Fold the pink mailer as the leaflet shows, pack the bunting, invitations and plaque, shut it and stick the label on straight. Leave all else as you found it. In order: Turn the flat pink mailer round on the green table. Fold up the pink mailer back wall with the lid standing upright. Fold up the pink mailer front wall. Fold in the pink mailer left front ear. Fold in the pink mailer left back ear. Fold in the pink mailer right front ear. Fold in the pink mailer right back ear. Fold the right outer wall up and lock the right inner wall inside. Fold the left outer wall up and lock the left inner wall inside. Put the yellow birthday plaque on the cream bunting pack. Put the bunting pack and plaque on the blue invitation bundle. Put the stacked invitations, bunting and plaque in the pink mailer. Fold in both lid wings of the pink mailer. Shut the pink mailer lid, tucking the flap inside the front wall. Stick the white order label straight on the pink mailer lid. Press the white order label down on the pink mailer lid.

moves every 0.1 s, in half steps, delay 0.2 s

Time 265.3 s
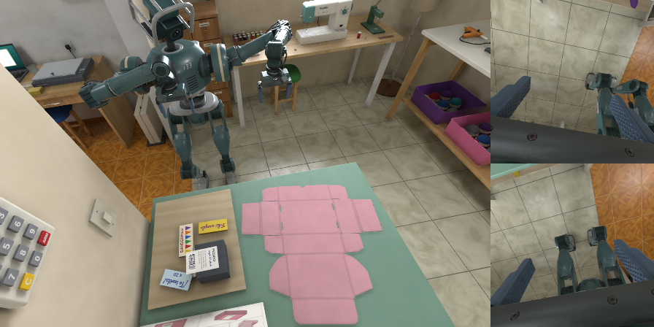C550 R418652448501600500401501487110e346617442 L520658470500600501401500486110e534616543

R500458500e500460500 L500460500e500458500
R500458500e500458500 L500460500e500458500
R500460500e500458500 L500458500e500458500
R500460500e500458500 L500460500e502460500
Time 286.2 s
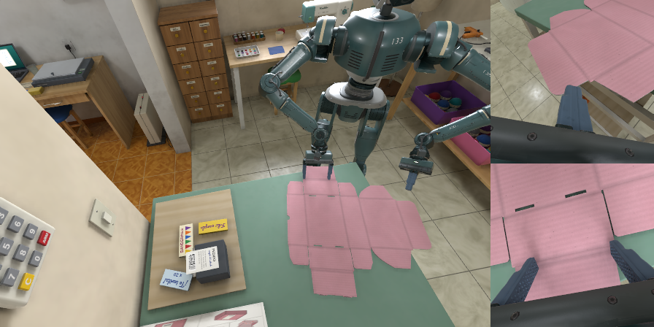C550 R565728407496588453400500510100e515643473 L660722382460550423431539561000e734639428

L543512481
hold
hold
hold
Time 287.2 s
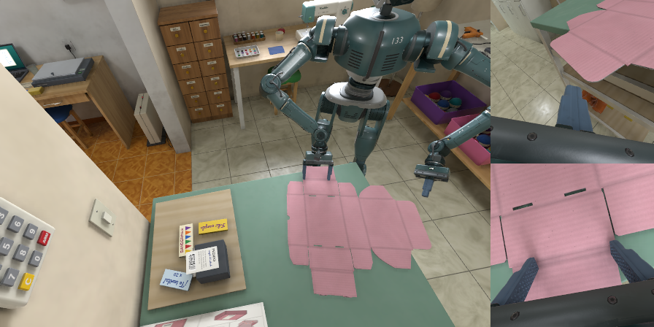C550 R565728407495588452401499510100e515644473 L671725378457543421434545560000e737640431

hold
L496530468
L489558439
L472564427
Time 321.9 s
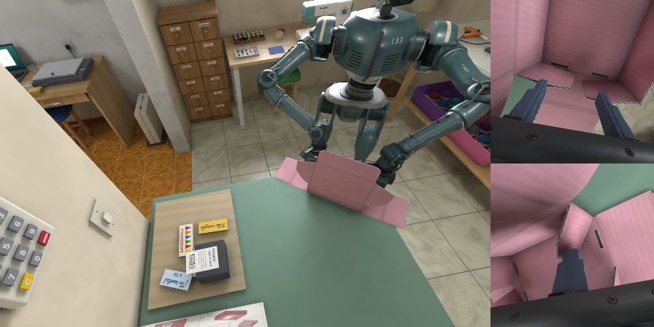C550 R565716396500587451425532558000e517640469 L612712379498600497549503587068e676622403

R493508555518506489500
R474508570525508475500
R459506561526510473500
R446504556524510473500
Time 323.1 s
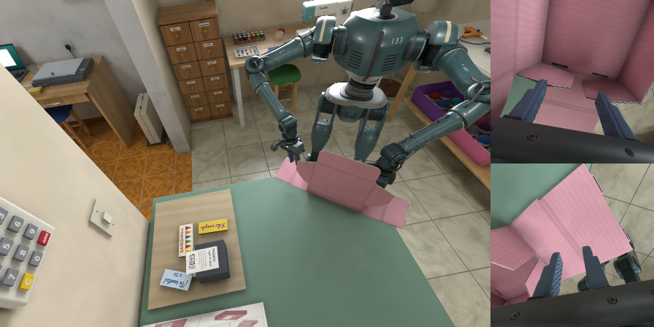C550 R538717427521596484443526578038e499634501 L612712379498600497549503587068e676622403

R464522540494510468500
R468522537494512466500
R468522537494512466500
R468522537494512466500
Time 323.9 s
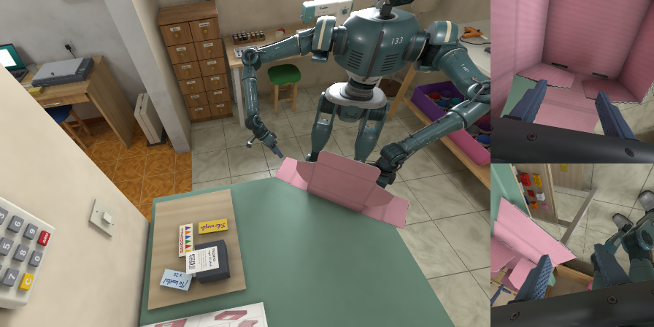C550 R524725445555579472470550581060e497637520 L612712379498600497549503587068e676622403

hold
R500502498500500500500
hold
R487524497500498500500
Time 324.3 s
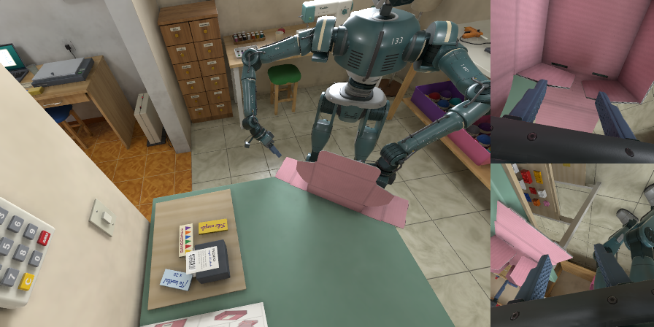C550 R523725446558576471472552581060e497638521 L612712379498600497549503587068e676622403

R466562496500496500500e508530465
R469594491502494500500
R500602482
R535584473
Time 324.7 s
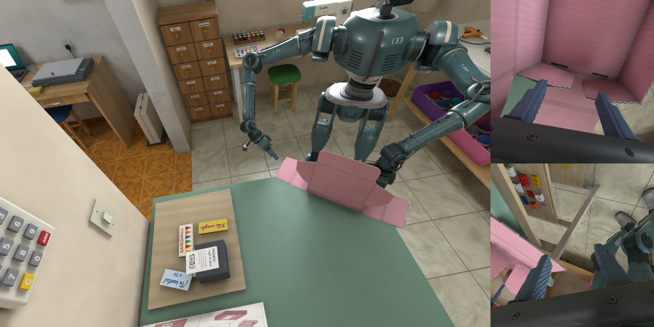C550 R518736446559576473470552580060e499644515 L612712379498600497549503587068e676622403

R555544464
R549494463
R529446476
R509424485501500504500
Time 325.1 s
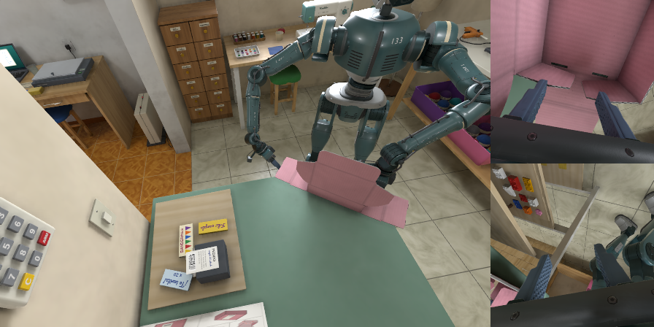C550 R526746440559576473469552580060e503652508 L612712379498600497549503587068e676622403

R507426486499496506500
R510438483500492510500
R516448480501492512500
R524458473501490514500
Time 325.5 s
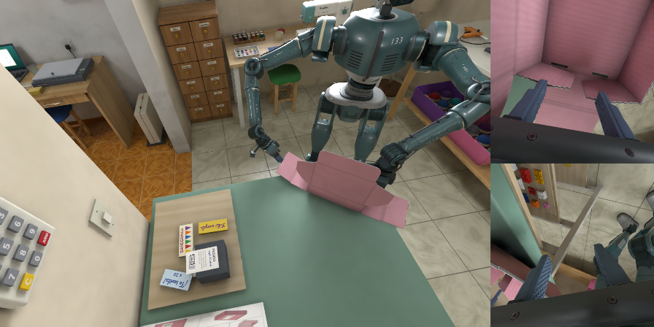C550 R529731437556578474466551579060e499643510 L612712379498600497549503587068e676622403

R535470467502488518500e498472467
R537480464501486522500
R529484466500482527500
R520478471501482531500
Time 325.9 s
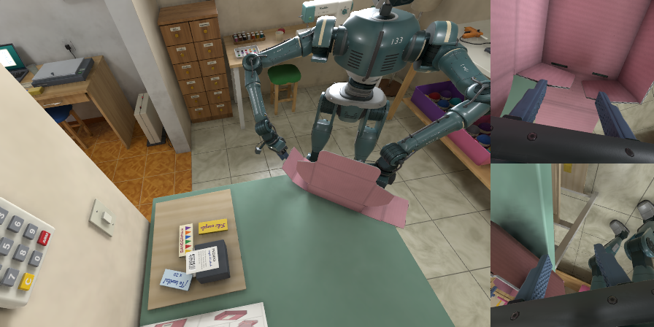C550 R536722431547586478453545576060e498636505 L612712379498600497549503587068e676622403

R517464469501482531500
R522454470502484526500
R523452470502484524500
R531452466502484524500
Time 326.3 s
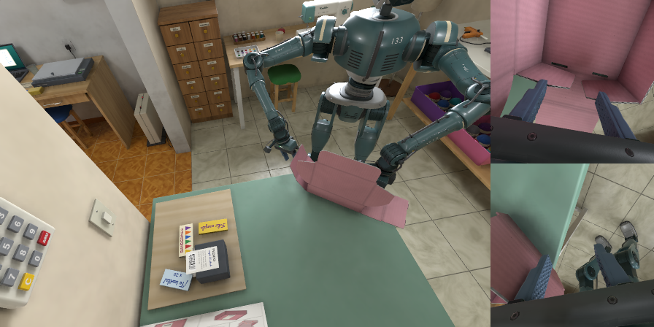C550 R540715425530594484435533569060e499631497 L613712379498600497549503587068e676622403

R540450459502484526500
R550454453500484527500
R559466446501482529500
R561488446501480531500
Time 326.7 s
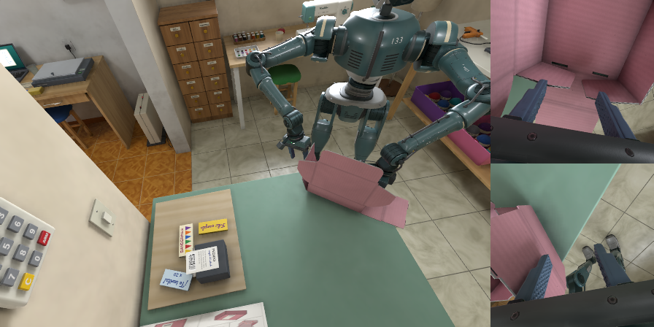C550 R547705419516598487424521562060e501626489 L613712379498600497549503587068e676622403

R555512447502480533500e566490408
R541530457500486525500e562500425
R528540471
R515550486500498500495 L502534501505500497483
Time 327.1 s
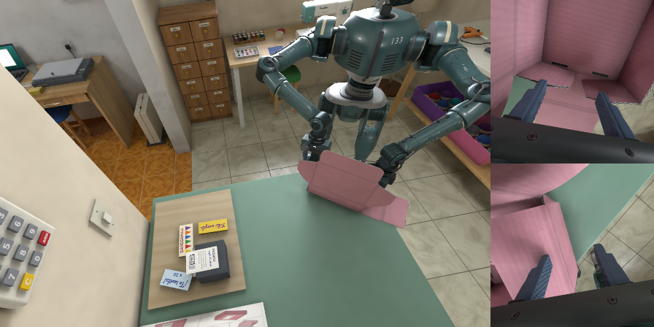C550 R559704408494599488414501550059e516623466 L612712379498600497549503587068e676622403

R507558494 L505536503507500496500
R505564495500500500490 L507536502509500494500
R501568496 L506532501509500494500
R500572498502500500500 L507532502
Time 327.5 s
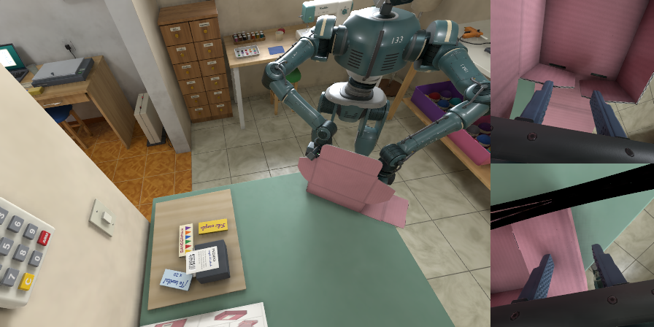C550 R562714406493599487413500549049e520628463 L613713380499600499549501587050e675623403

R496576499
R494562501502500500485
R491536504 L506532501507500494500
R488514503500500500481
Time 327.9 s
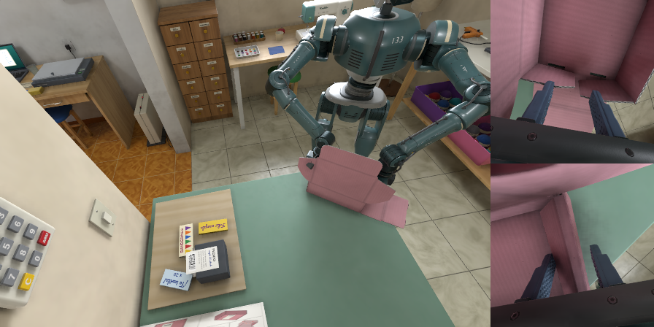C550 R562727406493599488413500549040e523636462 L613714380499600500550501587050e675623403

R481510507
R478510510502502501490
R480512509505500503490
R481512507505500505490
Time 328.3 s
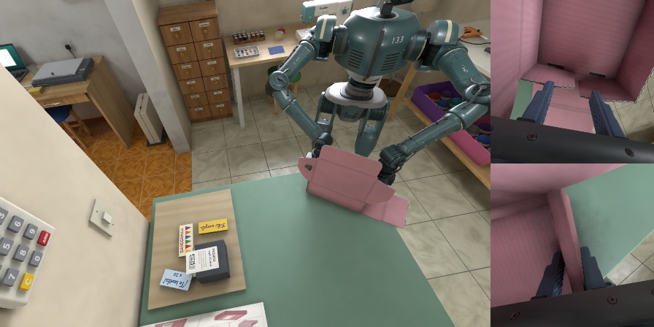C550 R562727406495599486413503549022e521636463 L613714380499600501550500587050e675623403

R485512506503502505491
R487512505503502503493
R490512502502500501495
R490512502502500501495
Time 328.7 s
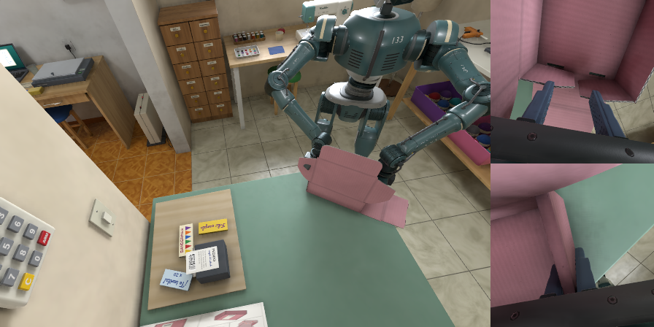C550 R561727407494599486413501549010e521636463 L613714380500600501550500587050e675623403

R490512502502500500495
hold
hold
R487512499487500507500
R486512493475500514500
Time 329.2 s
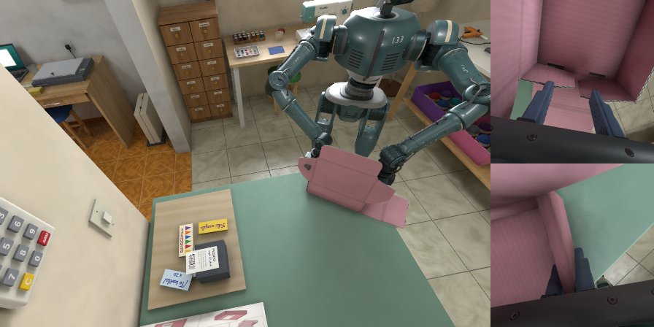C550 R561727407493599487413500549009e522636463 L613714380500600501550500587050e675623403

R484514492465502519500
R483518490465500519500
R485522491467500516500
R486528493473500515513
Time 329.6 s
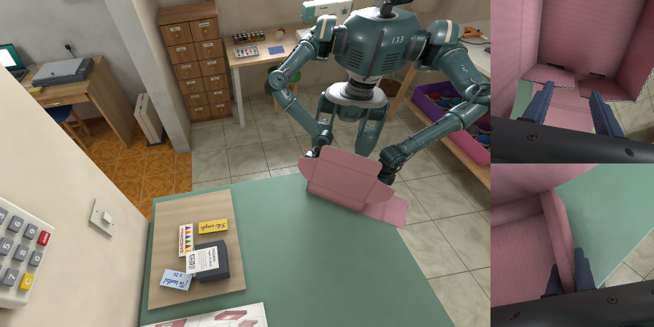C550 R560727406485595473413500549010e521635463 L613714380500600501550500587050e675623403

R489530497482500509500 L504532501
R490530500
hold
hold
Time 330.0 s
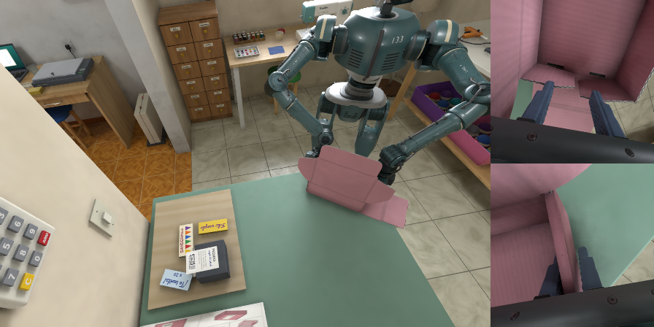C550 R559726404479590461413501549022e521637464 L613714380499600500550500587050e675623403

hold
R491516504508500498500
R490504502519500493500
R486502495526500488500
R490508486529500483500
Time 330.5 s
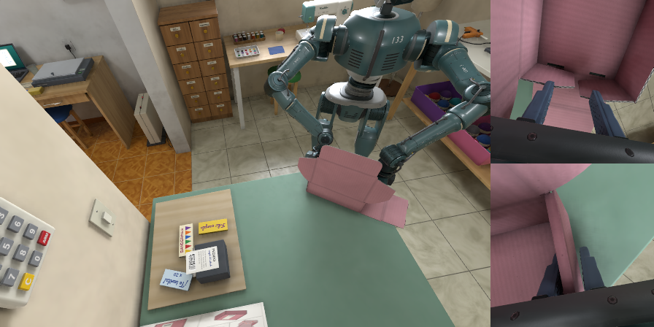C550 R559727404480591464413501549022e521636464 L613714380499600500550500587050e675623403

R495520487530500480500
R498528492533500482500 L504526501
R501522494533500482500 L502502508
R501520496529500483500 L501478514505496497510
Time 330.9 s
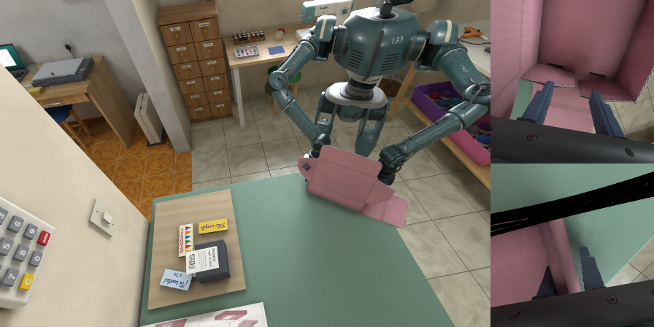C550 R557728404491598484413500550022e522636462 L613714380500600500550500587050e675623403

R499518496516500490500 L521472518509486502500
R500518500506500499478 L548476513513474509500e567480498
R500518500502500501500 L564488511515468513500
L564492509515466513500
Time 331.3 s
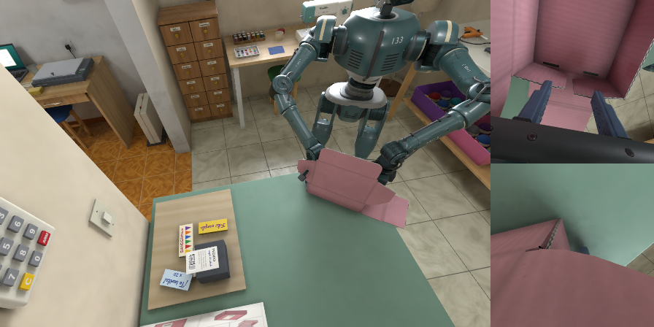C550 R557729403503600503413501549022e526639460 L616709383499600504544497590060e682620403

L557496505515466511500
L549504498515468511500
L543514490513468511500
L539518484514466513500
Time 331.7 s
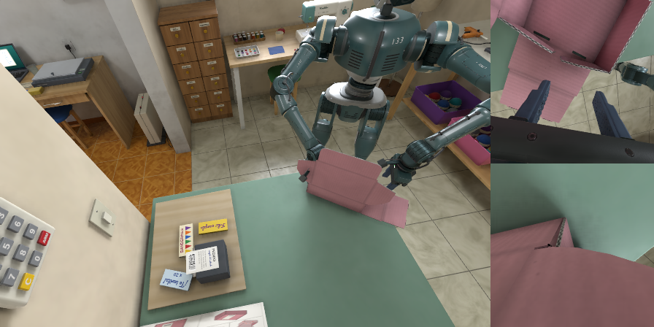C550 R558729402503600503413502549010e526639460 L628707384489599512524491597060e695619404

L535522481514466513500
R494518508 L532524478513466511500e532516513
R501518522 L529524476513468511500
R509518537 L531524476514468513500
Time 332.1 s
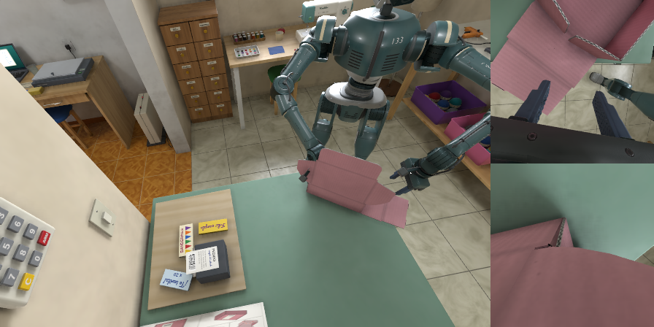C550 R558729402503600503413501549009e527639460 L637710382477596517501482598060e706623407

R512518534 L532524478514466513500
L532524478514466513500
R503518512 L531522476513468511500
L533524474513468511500
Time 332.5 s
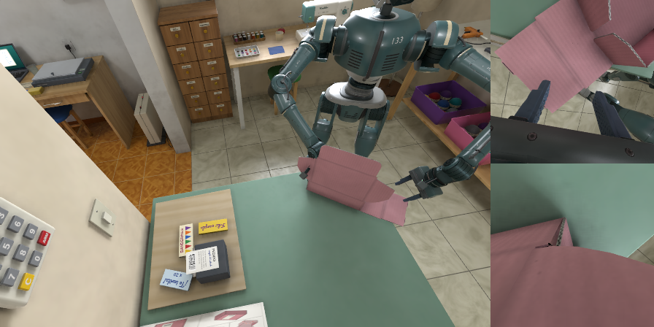C550 R559729406502600503413500549009e525638461 L643715377464591519479472594060e712628410

L531522476514468513500
L531522476514466513500
L531522474513466511500
L531524474513466511500
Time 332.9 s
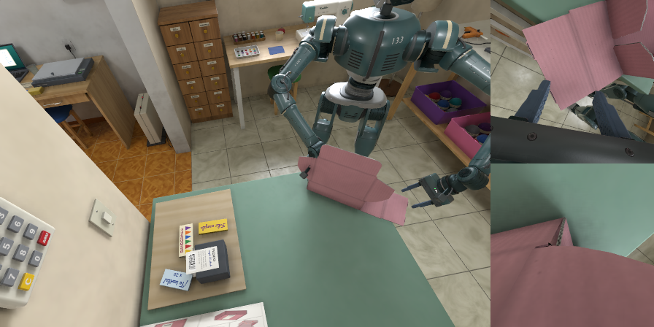C550 R559729406502600503413500549009e524638461 L650720372452586518461461583060e716634413

L533524474514466513500
L533522474514468513500
L533522474514468513500
L529520476511470512500
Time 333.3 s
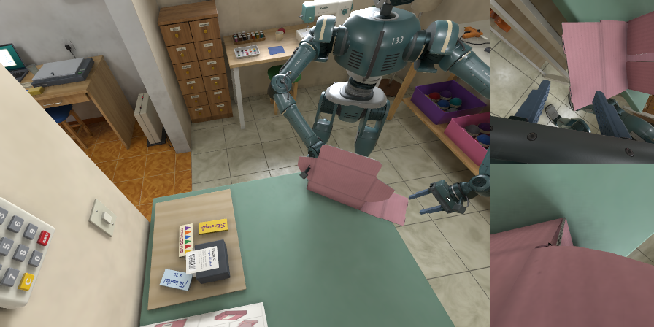C550 R559729406502600503413500549009e524638461 L658725366440579512444448565060e718641416

L519514485508480506500
L507506494502492501500
hold
hold
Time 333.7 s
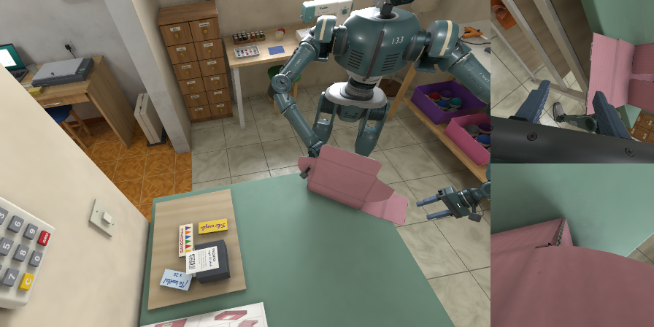C550 R559729406502600503413500549009e524638461 L663728362433574506438440550060e719644418

L515542501e487536505
Re501504498 L526582504500498500500e470570513
L507604513e450584514
L476594518e441572510
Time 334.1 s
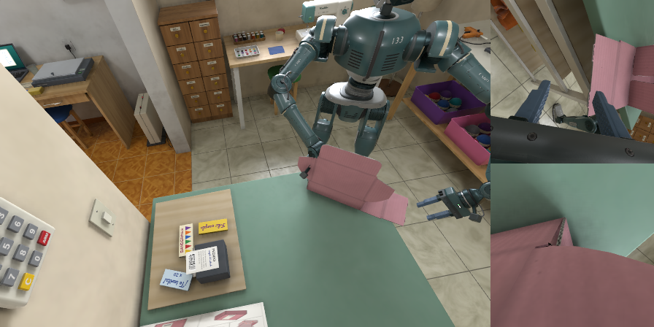C550 R559729406502600503413501549009e524638461 L664731362433574505437441551060e718647418

L447562527
L439520527
L452466514
L473430500
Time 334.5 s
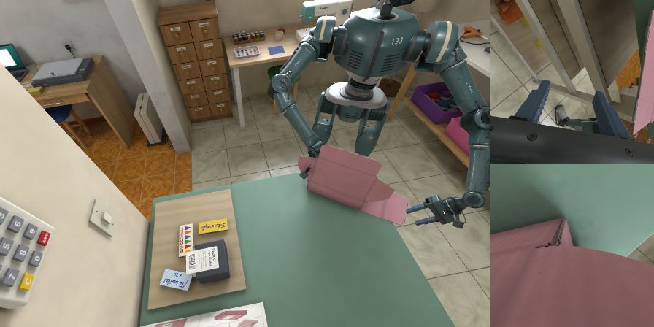C550 R559729406502600503413500549009e524637461 L661749367433574506437440550060e708661421

L485420496499500496500
L483432498501500494500
L480442501500500492500e522450488
L474448504498500490500
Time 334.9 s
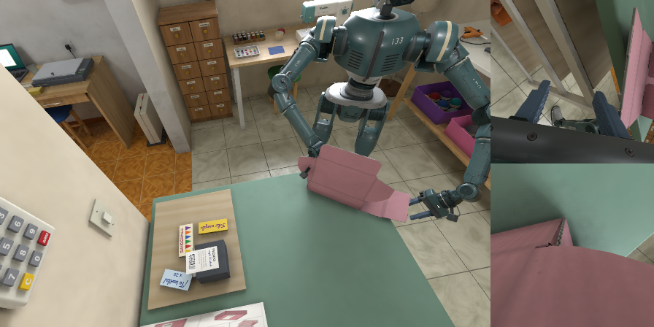C550 R559729406502600503413501549009e524637461 L654736368435576505436442550060e718651420

L462460511497498486500
L452476516498498484500
L448482513497498478500
L452480507493496473500
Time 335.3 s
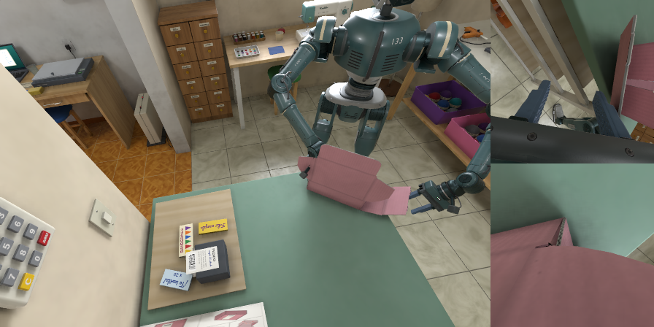C550 R559729406502600502413501549009e524637461 L649727369440580503432447550060e720644418

L462466505493496473500
L468456506494496475500
L469452508494496477500
L466450512497496480500e470454478
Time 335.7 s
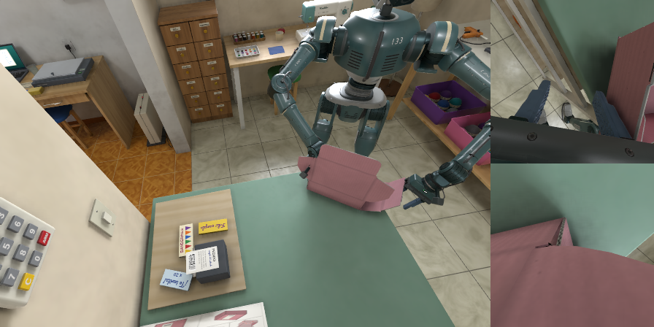C550 R559729406502600502413501550009e524637461 L638720371456590498423463551060e714634412

L459448516497496480500e464452478
L447448521495498479500
L437456528494498477500
L429468530496496474500
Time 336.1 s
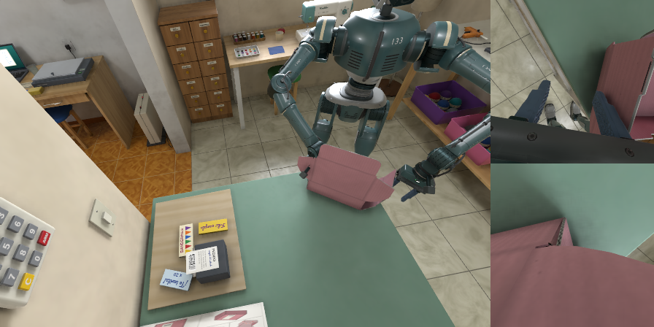C550 R559729406503600502413501550009e524638461 L630709374470595494417477551060e707624407

L429496530495496472500
L432520527493496473500
L449534519496496483500
L468542512499498496495e450516498
